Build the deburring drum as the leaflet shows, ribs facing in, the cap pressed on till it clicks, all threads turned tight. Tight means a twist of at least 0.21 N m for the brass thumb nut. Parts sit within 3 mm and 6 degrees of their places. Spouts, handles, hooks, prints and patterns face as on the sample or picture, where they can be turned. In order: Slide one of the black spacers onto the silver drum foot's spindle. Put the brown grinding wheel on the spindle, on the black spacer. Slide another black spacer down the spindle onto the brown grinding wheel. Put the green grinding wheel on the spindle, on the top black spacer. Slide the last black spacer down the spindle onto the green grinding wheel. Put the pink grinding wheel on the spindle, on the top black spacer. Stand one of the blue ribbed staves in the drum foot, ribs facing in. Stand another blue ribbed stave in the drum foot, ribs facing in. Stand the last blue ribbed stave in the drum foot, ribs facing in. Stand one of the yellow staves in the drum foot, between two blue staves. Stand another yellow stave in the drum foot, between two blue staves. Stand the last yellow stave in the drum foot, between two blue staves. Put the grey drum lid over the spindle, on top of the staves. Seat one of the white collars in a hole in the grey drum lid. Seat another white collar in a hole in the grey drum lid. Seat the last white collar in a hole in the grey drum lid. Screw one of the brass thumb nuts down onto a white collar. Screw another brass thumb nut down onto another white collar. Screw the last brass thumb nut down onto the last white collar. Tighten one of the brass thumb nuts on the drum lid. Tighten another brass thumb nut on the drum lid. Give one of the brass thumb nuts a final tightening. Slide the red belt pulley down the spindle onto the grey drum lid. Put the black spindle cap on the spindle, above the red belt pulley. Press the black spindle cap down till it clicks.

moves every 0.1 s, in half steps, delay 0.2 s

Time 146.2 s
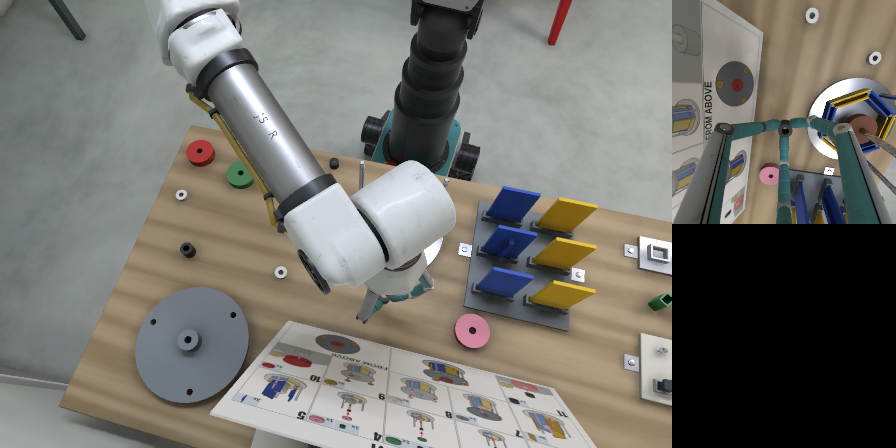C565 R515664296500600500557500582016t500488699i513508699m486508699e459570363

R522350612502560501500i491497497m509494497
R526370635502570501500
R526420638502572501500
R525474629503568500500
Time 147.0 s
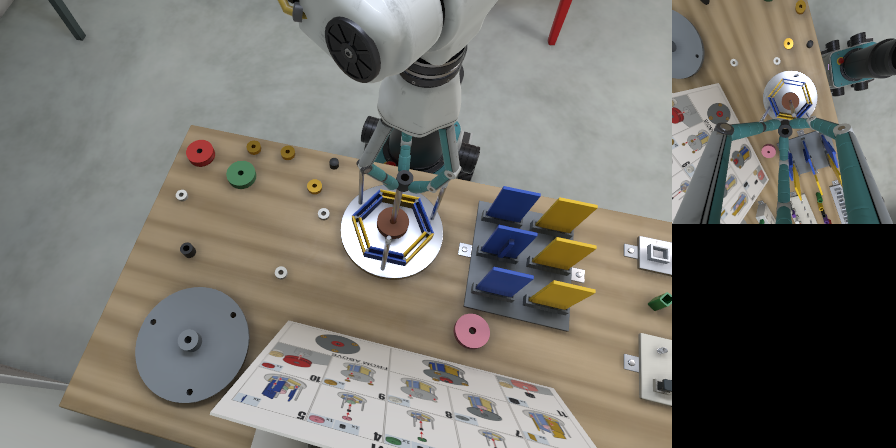C565 R520630327500600499592500539016t500488699i513509699m486508700e451542381

R505506504i492495497m510495496
hold
hold
hold
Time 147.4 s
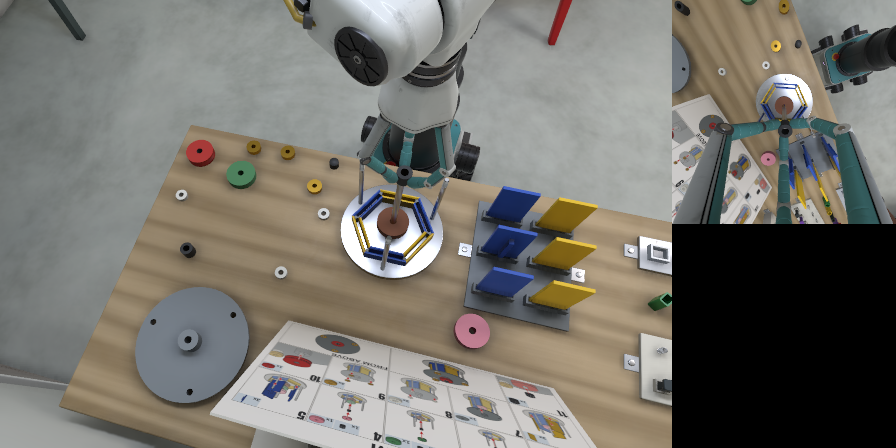C565 R521634330500600500594500533016t500488699i513509699m486508700e450543381

R502500501
R500504500
R500508500
R500510500
R502510501
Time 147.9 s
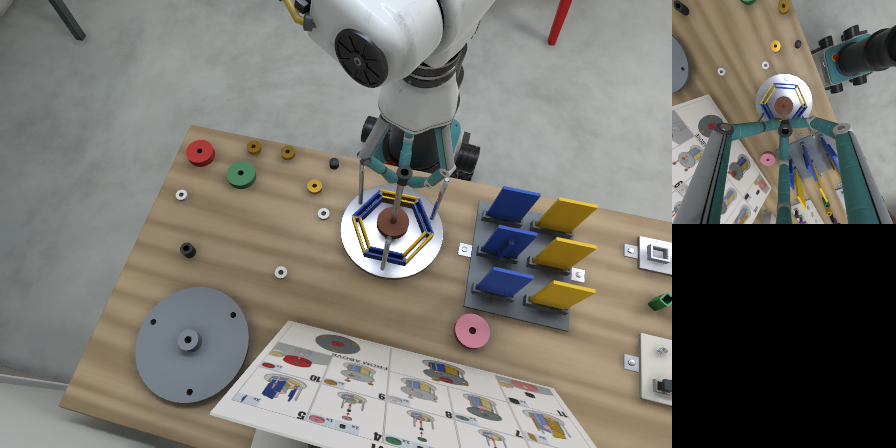C565 R521635330500600500594500533016t500488699i513508699m486508699e450543381

R502510501
R502512501
R502510501
Ri491497498m510495497
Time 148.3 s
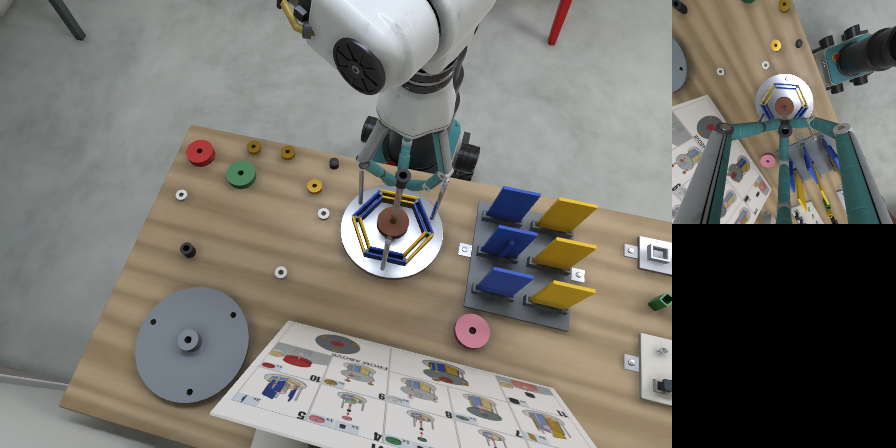C565 R520636330500600500594500533016t500488699i513508699m486508699e450544380

R503502502
hold
hold
R502510501
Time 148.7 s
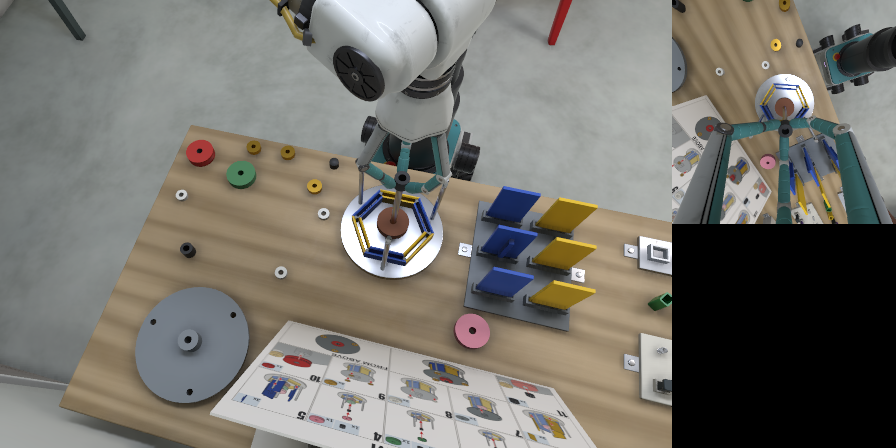C565 R520638330500600500594500533016t500488699i513509699m486508699e450545380

R502524501
R502550501e498520489
R504572501e501528481
R504590501
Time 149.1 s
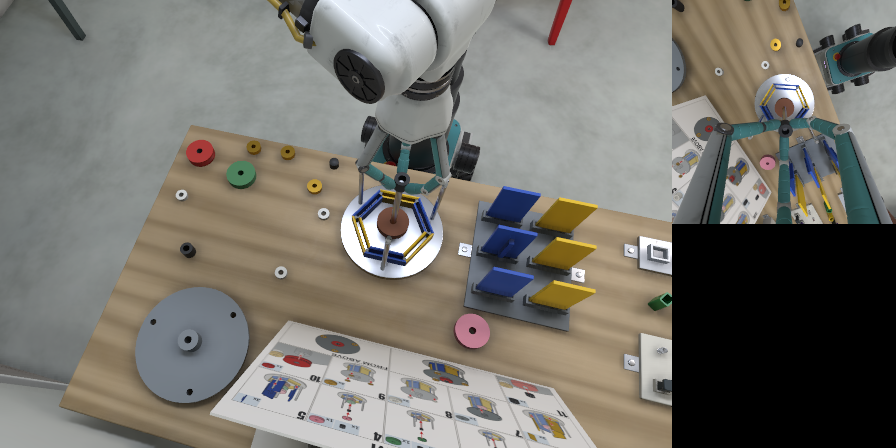C565 R520640330500600500594500533016t500488699i513509700m486508699e450545379

R503600502
R502600501
R503596502
R503578502
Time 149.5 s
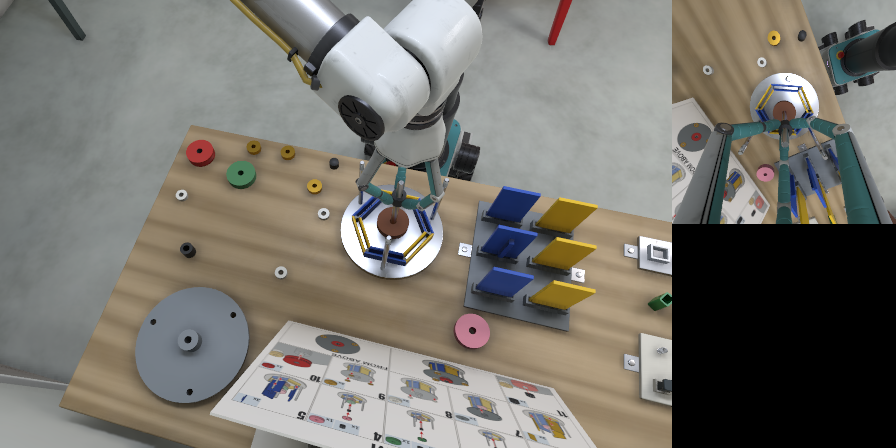C565 R520653330500600500594500533016t500488699i513509700m486508699e451550376

R503556502
R502534501
R502518501
hold
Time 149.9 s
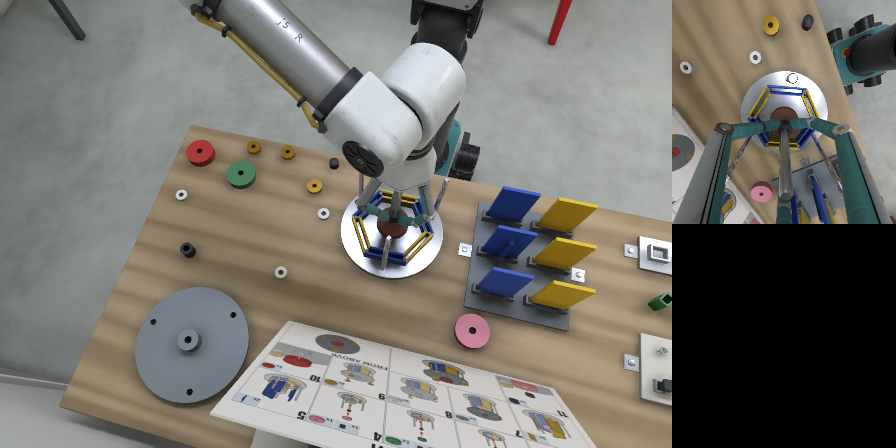C565 R520667330500600500594500533016t500488699i513509700m486508699e451557372

Rt500505499i492495497
hold
hold
Rt500503499i496498498m505498498
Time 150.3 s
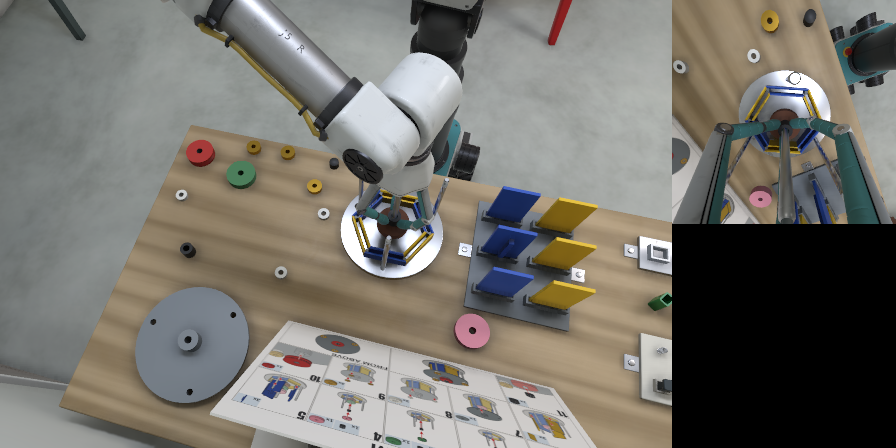C565 R520669330500600500594500533016t500488699i513509700m486508699e451559371

R502494501t500500499i500501500m499500500
R502480501t500499500i501501500m499500500
R498458499t500498500i501501500m499501500
R480422493500496500500t500498500i502501500m499501500
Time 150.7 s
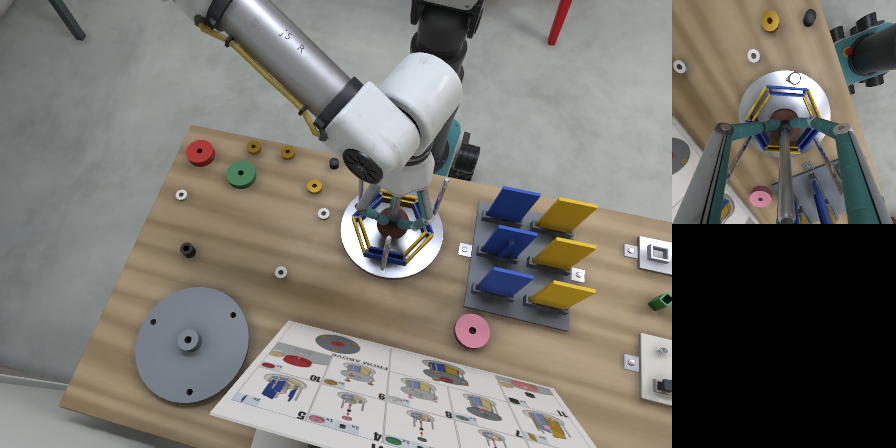C565 R520669330500600500594500533018t500487699i514509699m486509699e451559371

R455390484500494500500t500497500i502501500m498501500
R416372474500488500500t500491500i507504500m493504500e444456568
R385376471500484500500t500486500i511506500m489506500
R362410476500480500500t500483500i514507500m486508500
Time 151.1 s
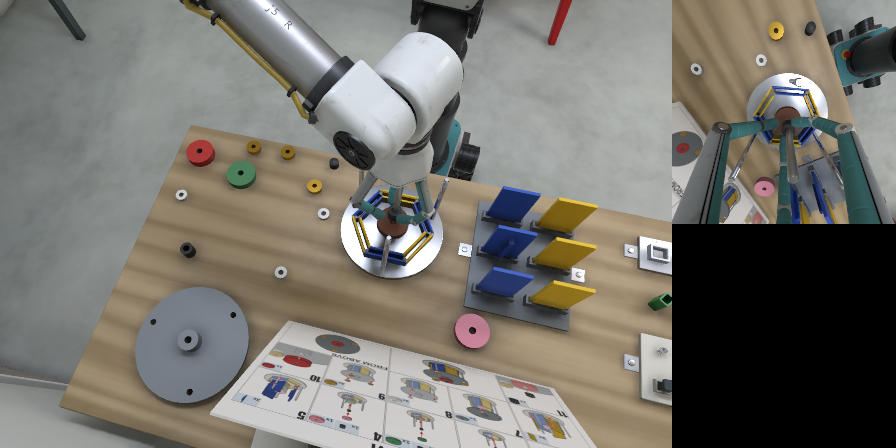C565 R518659329500600500594500534024t500484699i516510700m483510700e449555375

R349454490500478500500t500483500i514508500m486508500
R347508508502478501500i509505500m492505500
R350550527502476501500i504502500
R362576551500476503500e417554583
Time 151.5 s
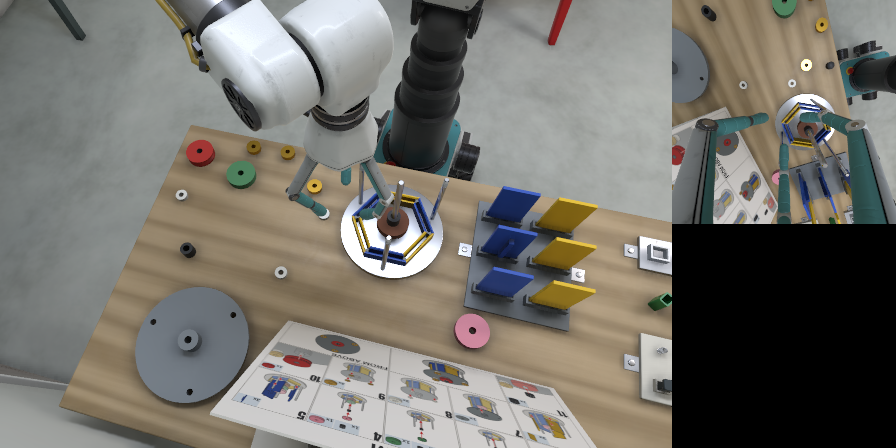C565 R497643325501600500590499544061t500463699i532519700m468519700e437551388

R372586571499476502500e418556596
R382588595499476502500e422552611
R394588613499476502500e423558627
R407586628502478501500e426578637
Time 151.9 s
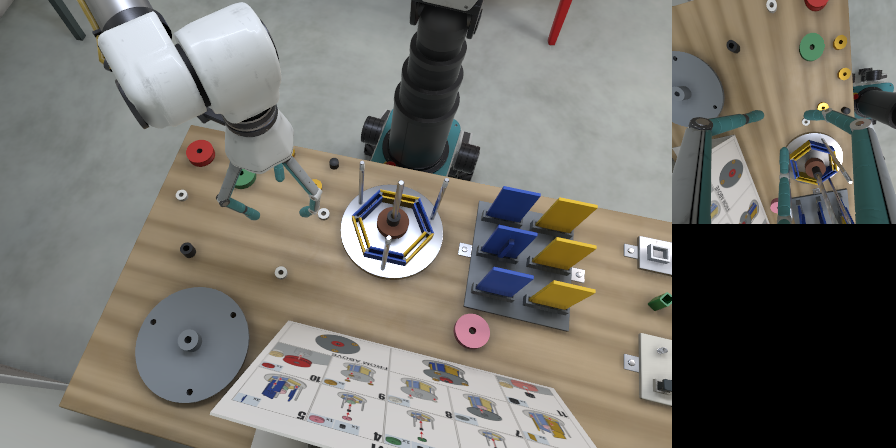C565 R473653331501600500583499555069t500459699i536521700m465521700e423559401

R422578629502480501500
R445560606502486501500
R467542573502490501500
R486522539
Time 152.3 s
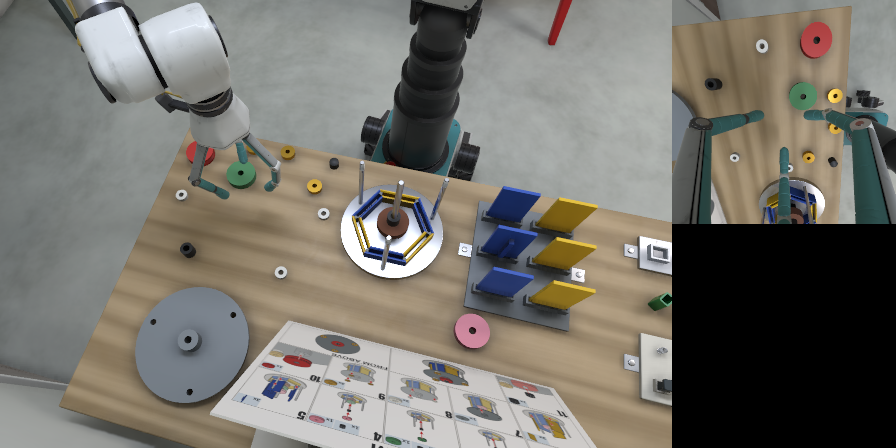C565 R457668350501600500576499565070t500459699i536521700m465521700e411570422

hold
hold
hold
hold
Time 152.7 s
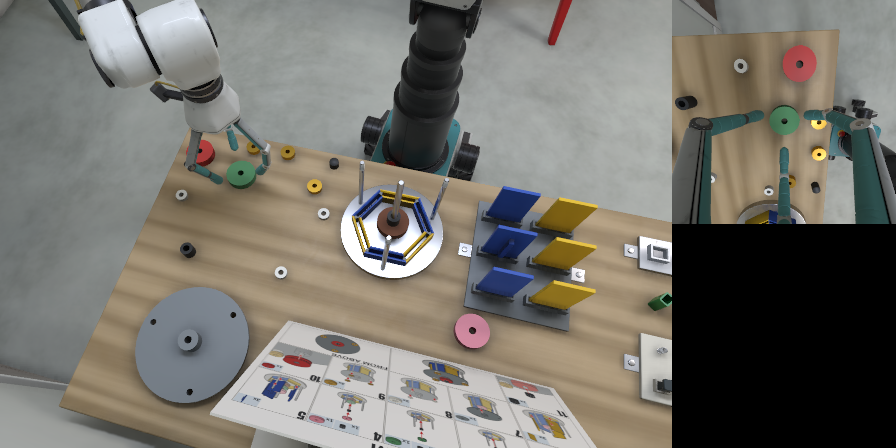C565 R452673359500600500573499569070t500459699i536521700m465521700e408575432

hold
R503512500t500505500i496497500m504497500
R503526500
R503538500t500505500i495497500m505497500e496534499
R502540501t500505500i495498500m505497500
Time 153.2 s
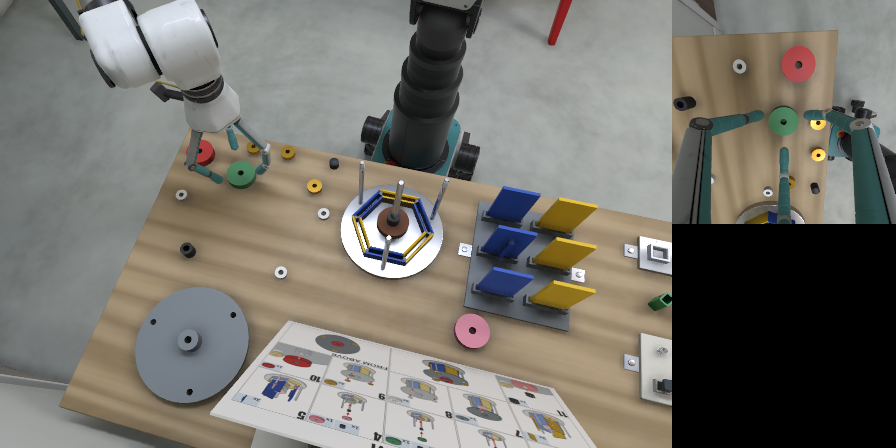C565 R452674359500600501573499569067t500460699i535520700m465520700e408575431

R500532500t500505500i495498500m505497500
R500520500497500500500t500505500i495497500m505497500
Rt500505500i495497500m505497500
Rt500505500i499499500m501499500
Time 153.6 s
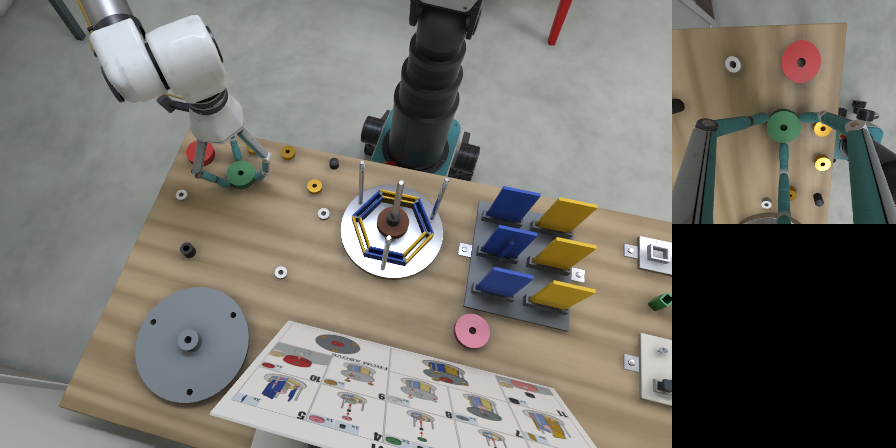C565 R452680359500600501573499569052t500467699i528516700m472516700e408579430

Rt500503499i495497498m505497498
Rt500507498i489493497m511493497
Rt500508498i488493497m512493497
Rm511493497
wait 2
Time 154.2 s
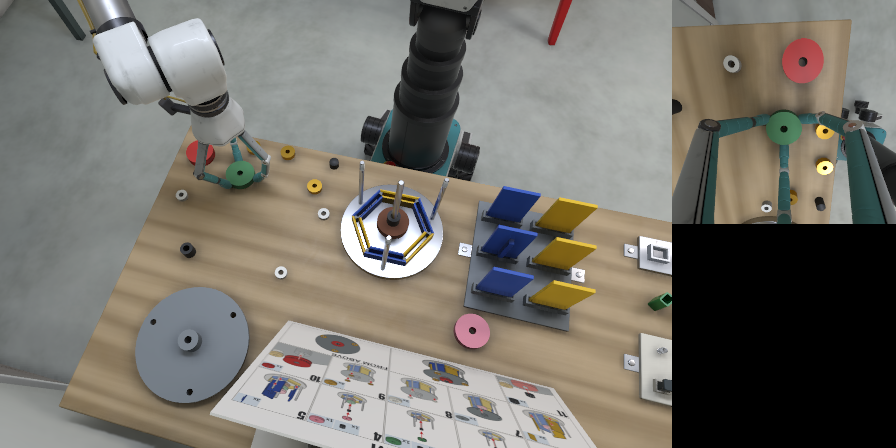C565 R452681359500600500573500569047t500470699i526515699m475515699e408580431

R504480501
R511458498
R534418487500506500500
R562386476500510500500
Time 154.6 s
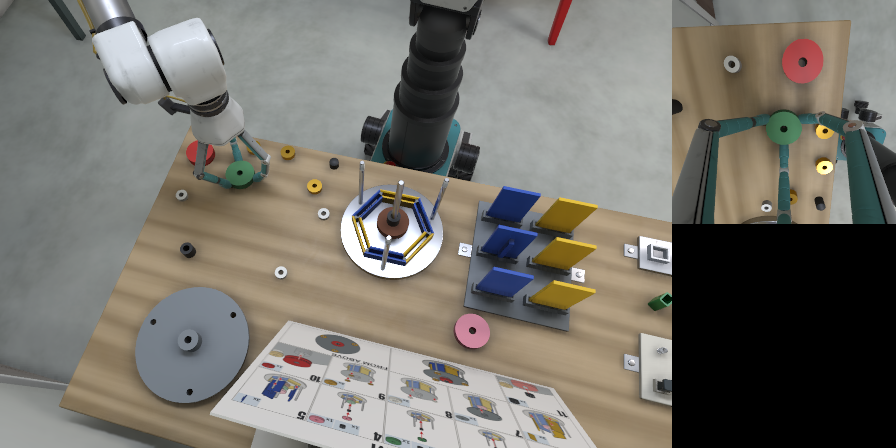C565 R452680359500600500573500569046t500470699i526515699m475515699e408580431

R594364462500516500500e526436437
R616360453502520501500e538422414
R629360448502522501500
R635364447502522501500
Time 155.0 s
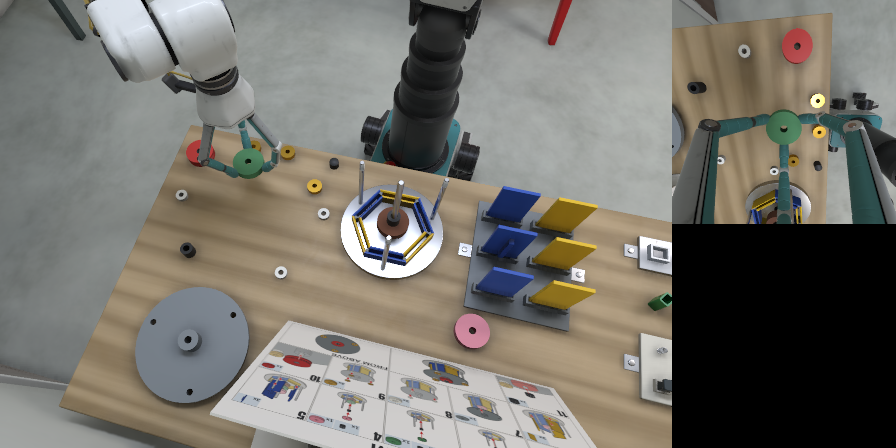C565 R461663355500600500577500564046t500470699i526515699m475515699e409574426

R636368445500522500500
R640374446501524498500i490492497e577422403
R648394442500526497500e591428398
R656422438500526497500e602438393
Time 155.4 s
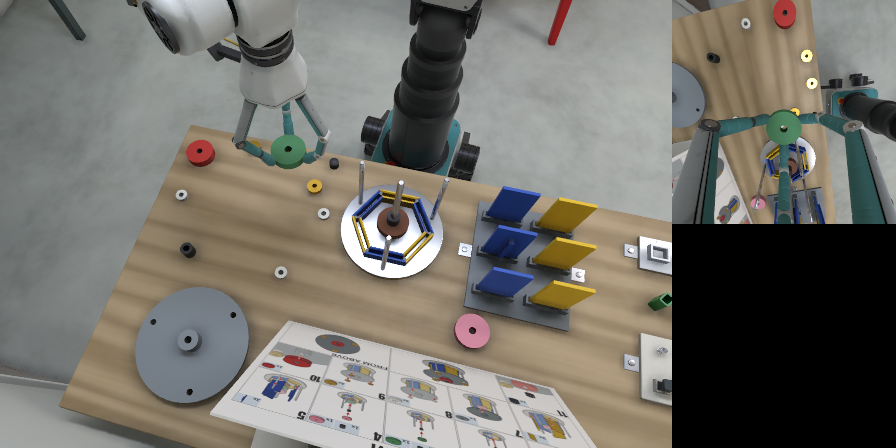C565 R483641346499600500584500554046t500470699i526515699m475515699e419560409

R657466436498526499500e610458389
R651500438498526499500
R621528452500520500500
R586536466498514499500
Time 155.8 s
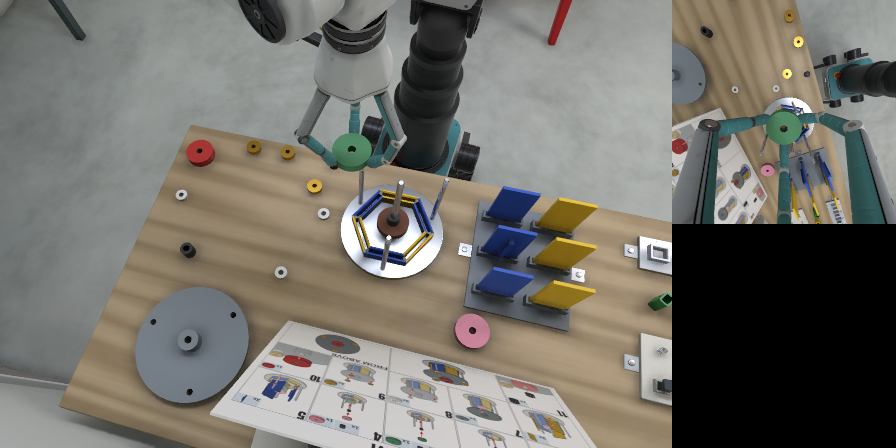C565 R507630335500600501591500541046t500470699i526515699m475515699e435549391

R547528482498508499500
R521514495
hold
hold
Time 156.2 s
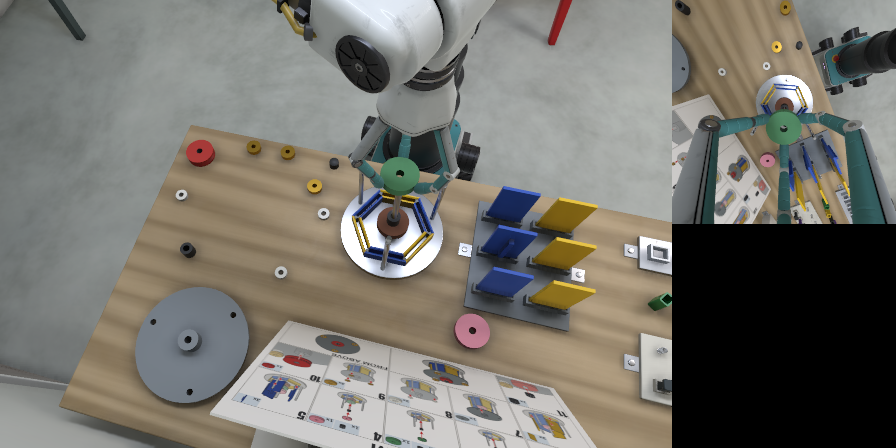C565 R521635330500600501594500534046t500470699i526515699m475515699e448548379

hold
hold
R504500501
R504502501
R504506501
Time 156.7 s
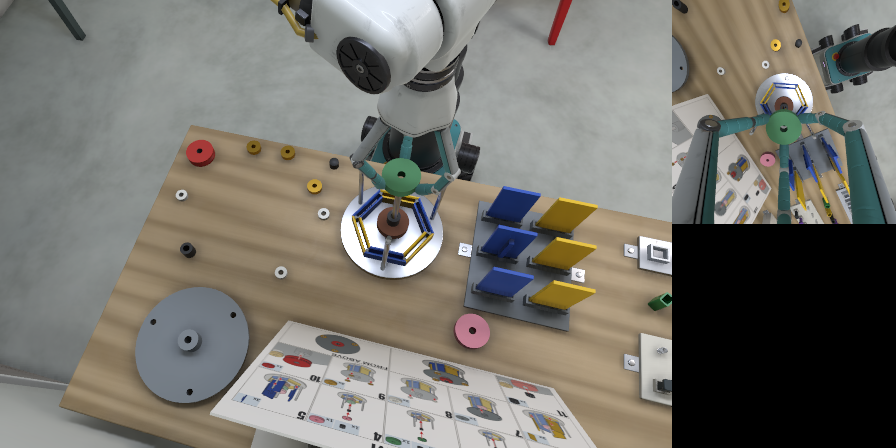C565 R521636330500600500594500533046t500470699i526515699m475515699e448549379

R504508501
R504510501
R504510501
R503512502
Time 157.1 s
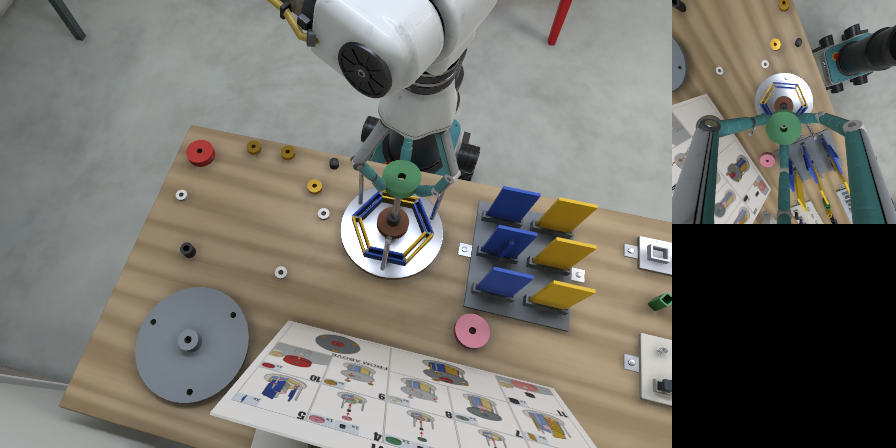C565 R521637330500600500594500533046t500470699i526515699m475515699e448549378

R503510502
Ri489494497m509493497
hold
hold
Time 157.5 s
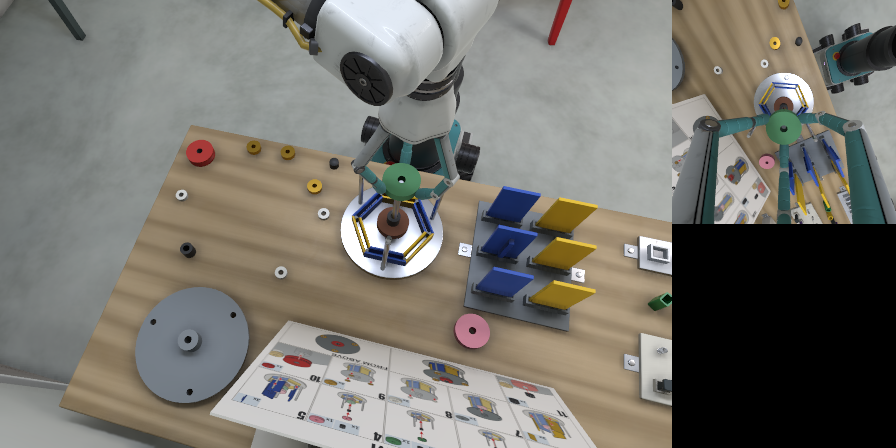C565 R521639330500600500594500533046t500470699i526515699m475515699e448550378

hold
R502512501
R502528501
R502558501i491493498m511494498
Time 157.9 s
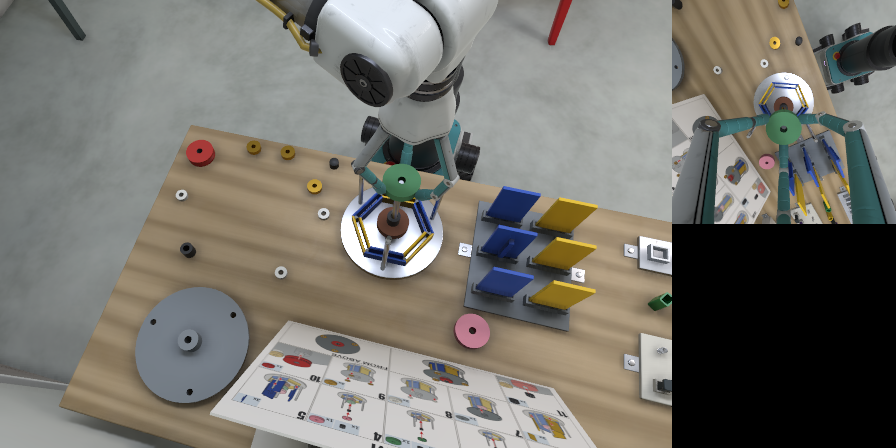C565 R521639330500600500594500533046t500470699i525515699m474514699e448550378

R502584501
R503604502
R503608502
R504590501
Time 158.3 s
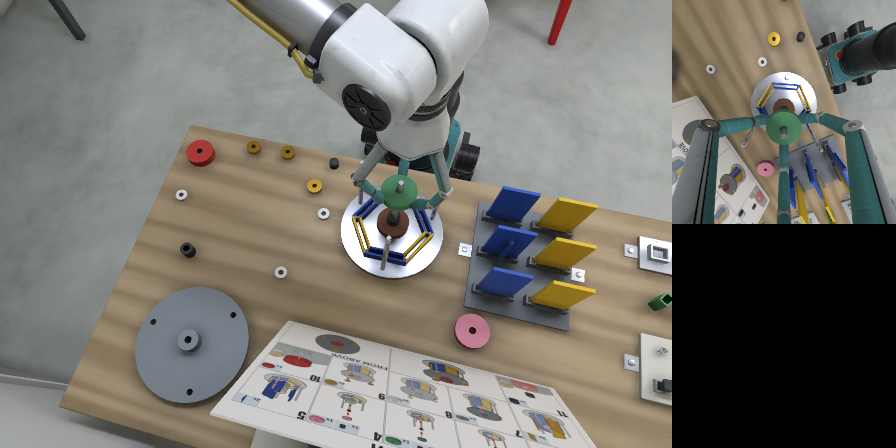C565 R521649330500600500594500533046t500470699i526515699m475515700e448554376

R502566501
R502538501
R502520501
Re501504498
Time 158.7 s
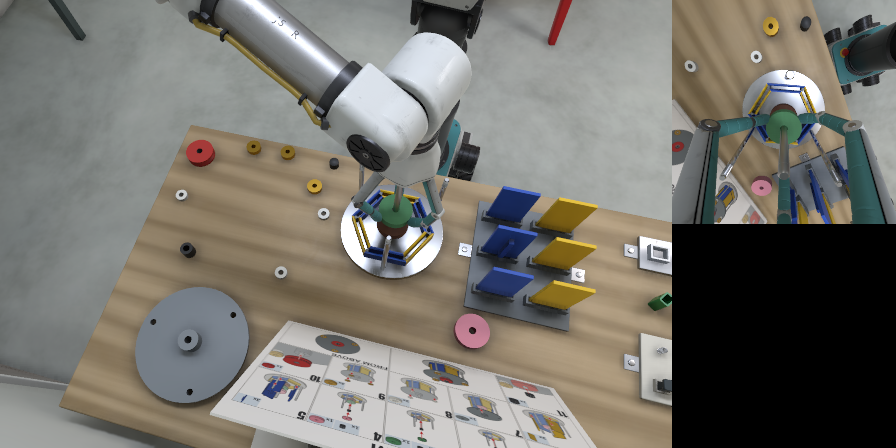C565 R521663330500600500594500533046t500470699i526515699m475515700e449562372

hold
hold
hold
hold
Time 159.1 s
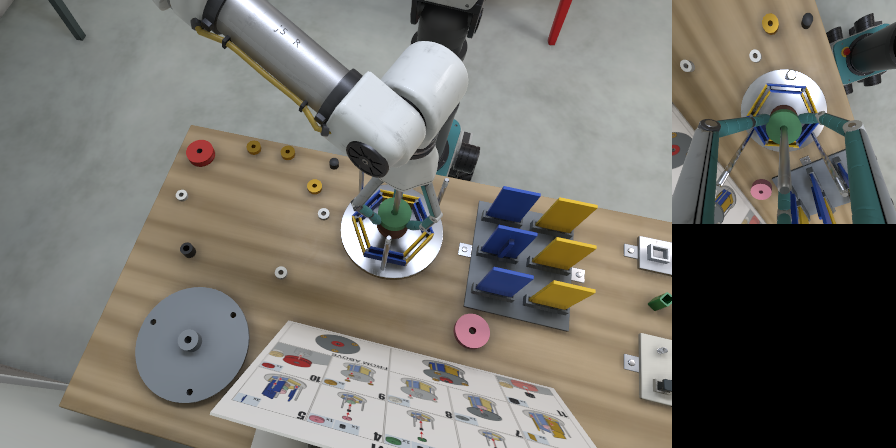C565 R521665330500600500594500533046t500470699i526515699m475515700e449562372

Rt500506499i492495498m507495498
Rt500502499i497498499m502498499
R503494502t500499500i501500500m499500500
R502488501t500499500i501501500m499501500
R502474501t500498500i502501500m499501500
R494456501t500498500i502501500m498501500
R474424498t500495500i505502500m494503500
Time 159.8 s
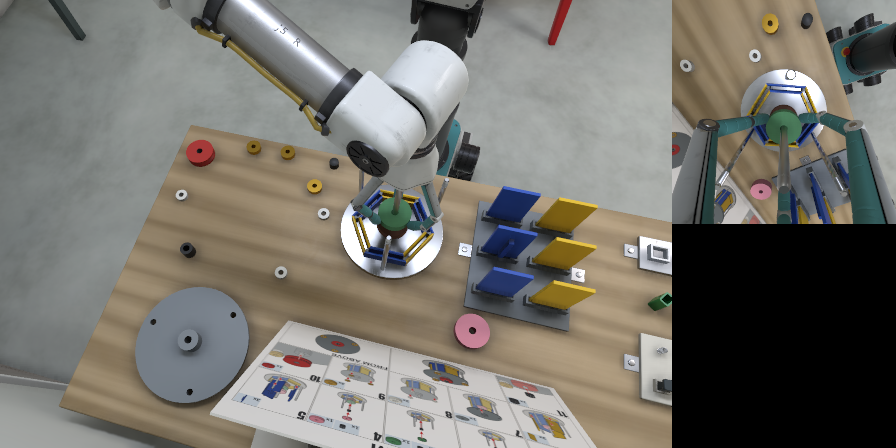C565 R521665330500600500594500533050t500468699i527516700m473516700e449562372

R444396496i504502500m495503500
R407384492
R377392490
R353426488e422488587
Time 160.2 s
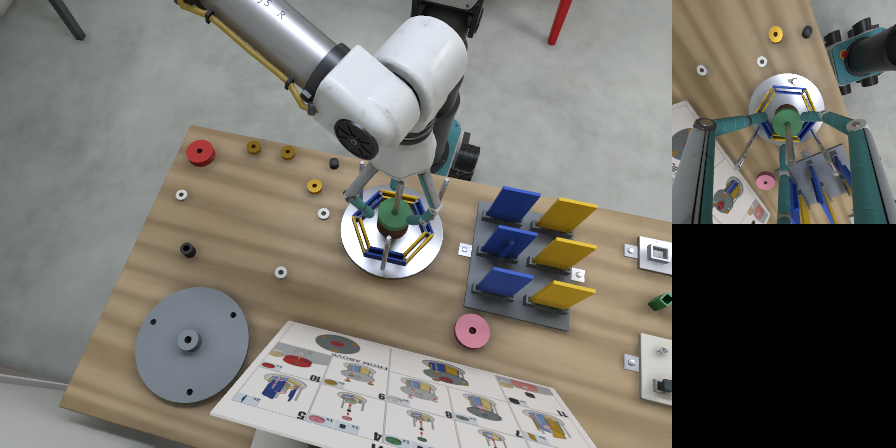C565 R518655329500600500594500533060t500464699i532518700m469518700e446558376

R343462485e425504584
R337504486
R336536485
R336560485
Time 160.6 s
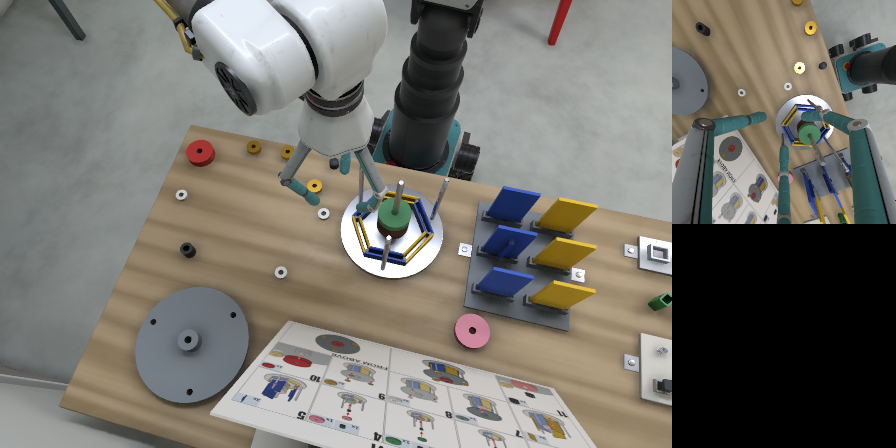C565 R496641327501600500594499533061t500463699i532518700m468519700e433555390

R337574486
R338580484
R339582487
R345578486e469552532
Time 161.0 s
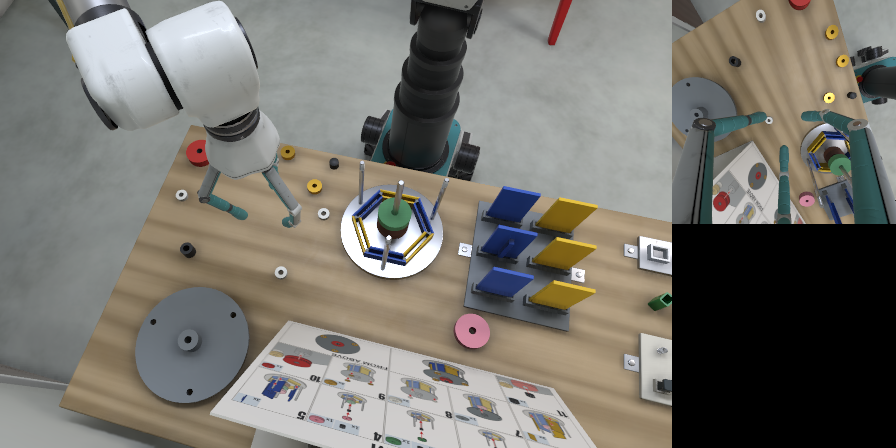C565 R469649324501600500594499533061t500463699i532518700m468519700e423562400

R353572488e478542524
R384558490e486534512
R417540495
R458520497
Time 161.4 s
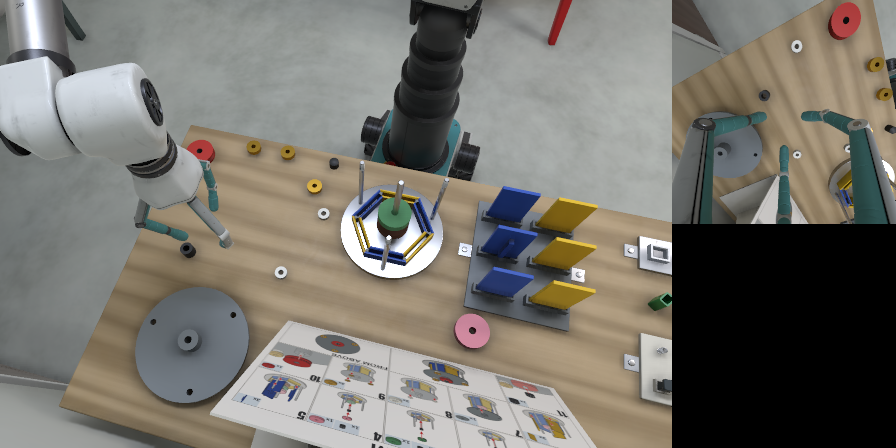C565 R443662322501600501594499533061t500463699i532518700m468519700e417571405

R483508500
hold
hold
hold
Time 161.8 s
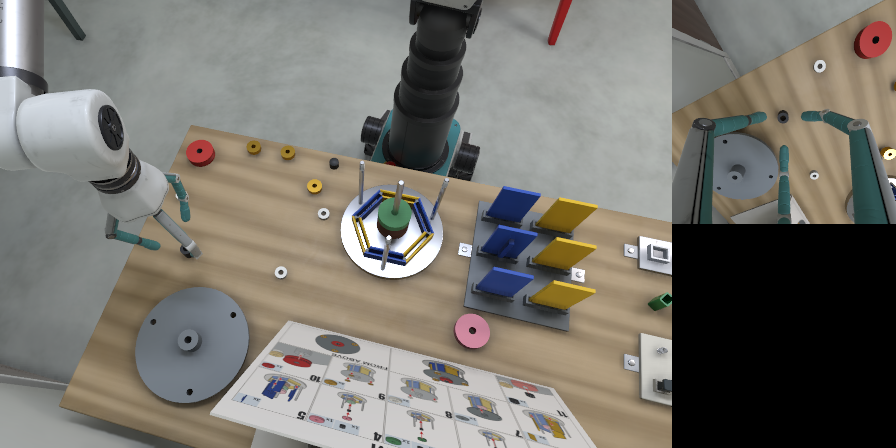C565 R432668321501600500594499533061t500463699i532518700m468519700e416574407

R503502500t500502500i497499500m503498500
R503508500t500504500i496498500m504497500
R502518501t500504500i496498500m505497500
R502526501t500504500i496497500m505497500
R503532502t500504500i496497500m505497500
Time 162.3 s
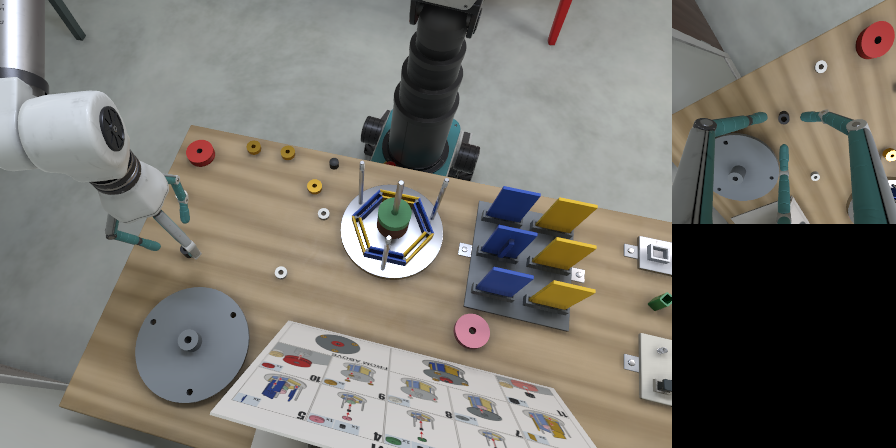C565 R432669321500600500594500533056t500465699i530517700m470517700e416574406

R504534501t500504500i496497500m505497500
R504534501t500504500i495498500m505497500
R502532501t500504500i495498500m505497500
R502528501t500504500i495498500m505497500
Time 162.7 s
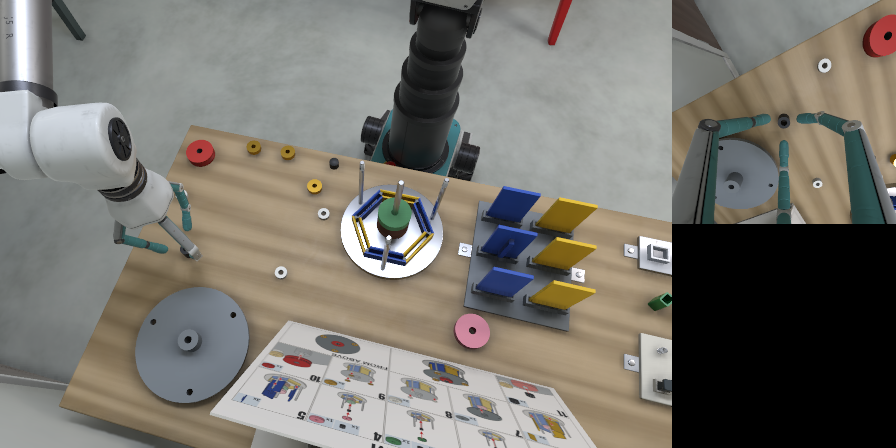C565 R432674321500600500594499533044t500471699i525514700m477513700e416576406

R502522501t500504500i496497500m505497500
R503514500t500504500i496497500m505497500
R503508502t500504500i496497500m505497500
R503504502t500504500i496498500m505497500
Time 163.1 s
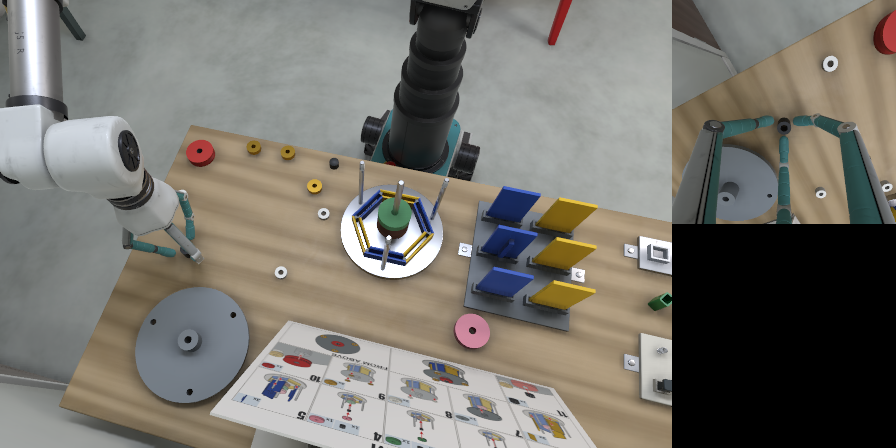C565 R432679321500600500594500533030t500476699i519511699m483510700e416579405

Rt500504500i496498500m505497500
Rt500504500i495498500m505497500
Rt500504501i499500500m500500499
Rt500502499i496498498m505498498
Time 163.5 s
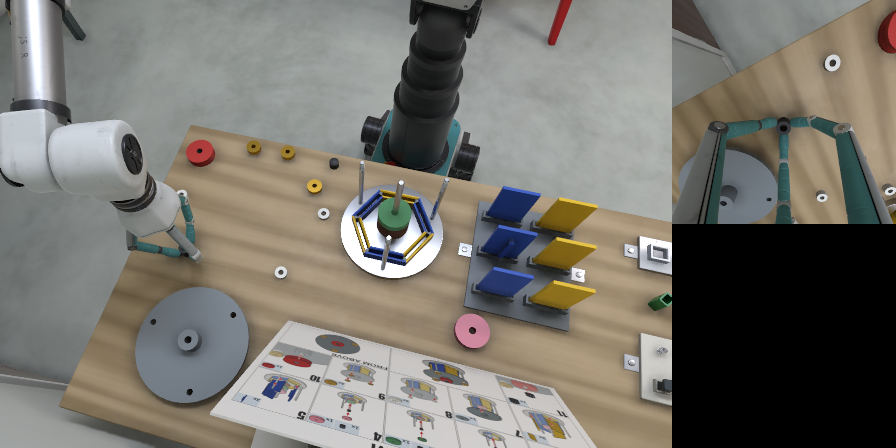C565 R432680321500600500594500533019t500482699i514508700m489506700e416579405

Rt500506498i490494496m511494496
hold
hold
Rt500506498m509496497
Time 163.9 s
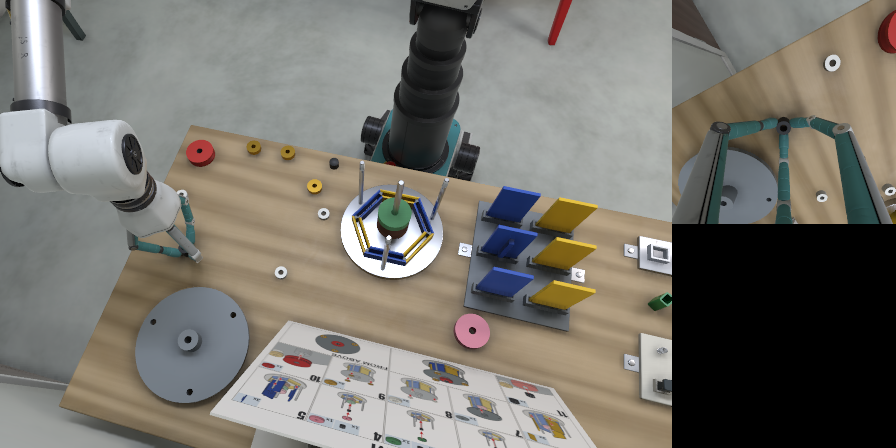C565 R432680321500600500594500533017t500483699i514508699m490506700e416579405

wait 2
R504480501
R512458501
R535418503
R564386507
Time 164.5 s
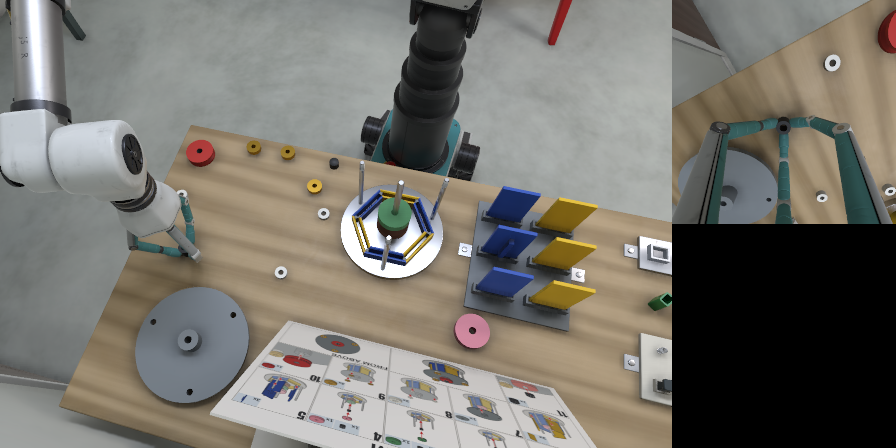C565 R432680321500600500594500533016t500483699i514507699m490505700e416579405

R599364510
R624360513e519428494
R639362516
R643364517
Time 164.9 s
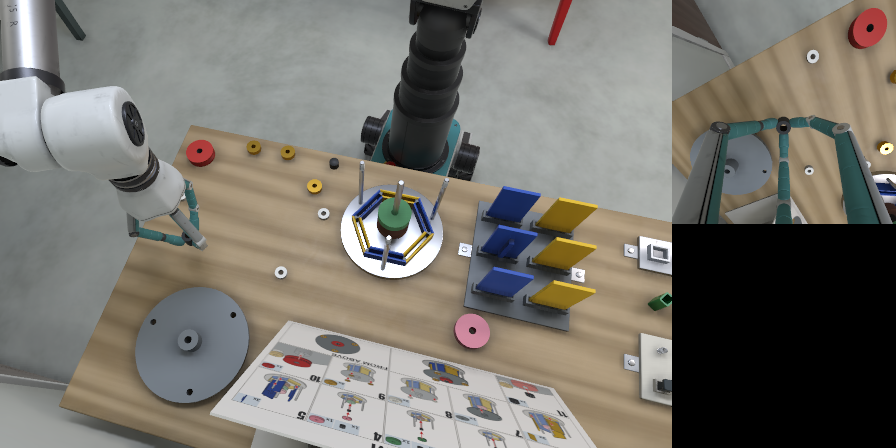C565 R440665322500600500594500533016t500483699i514507699m490505700e417573406

R646368517
R650372517
R660394517e554438455
R668420517e562442448
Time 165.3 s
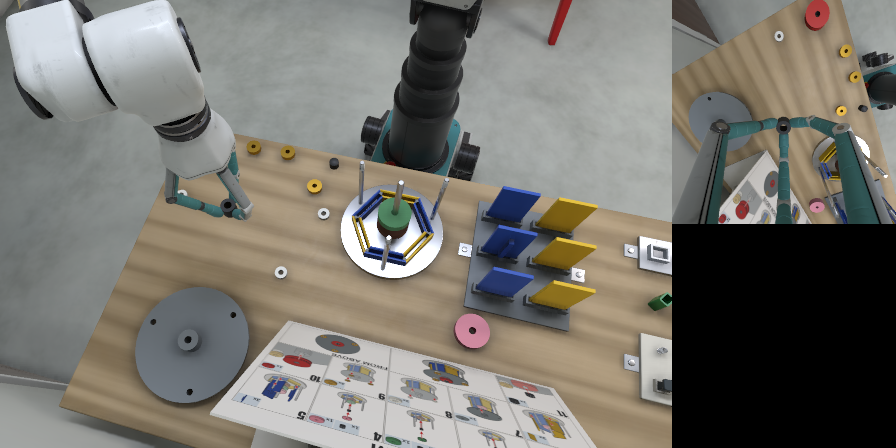C565 R462643324500600500594500533016t500483699i514507699m490505700e422560403

R674452519e570454437
R676478519e574466432
R674502519i490496497e580476427
R664518519e579486429
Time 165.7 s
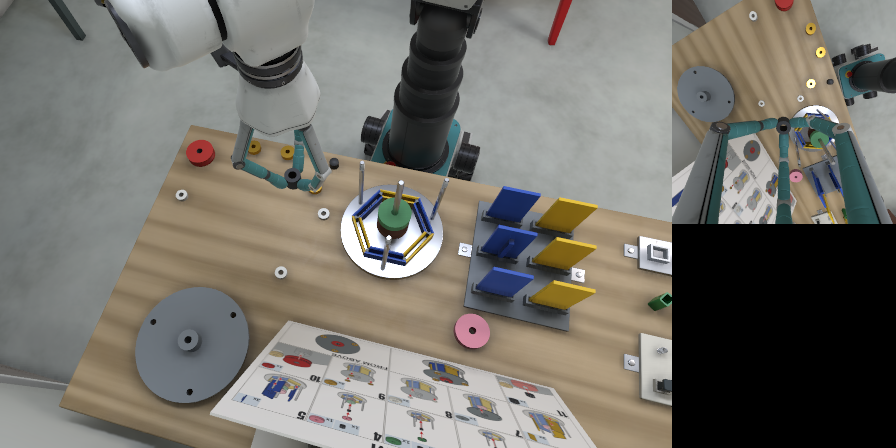C565 R488629326500600500594500533016t500483699i514507699m490505700e432550395

R632532516e566496439
R595538512
R554530507
hold
